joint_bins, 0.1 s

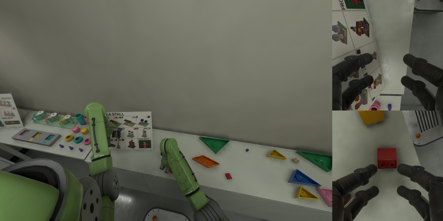R joints -39 -7 35 76 132 132 14, 389 54 47, 0 0 -100, -92 39 1, 27, tips 19 -22 147, 18 21 147, -18 22 146, -18 -22 147. L joints 31 -27 91 52 68 -157 37, 410 396 216, 1 0 -100, -100 0 -1, 42, tips 19 29 146, 18 -29 146, -18 -29 146, -18 29 147. Torso joints 829. Base. Camera 114 17 820, 71 13 -70, 18 -98 0

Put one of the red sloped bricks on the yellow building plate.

128 129 126 128 130 125 130 56 128 128 128 128 128 128 128 128 128 128 128 128 128 128 128 128 128 128 128 85 128 128 128 128 128 128 128 128 128 128 128 128 128 128 128 128
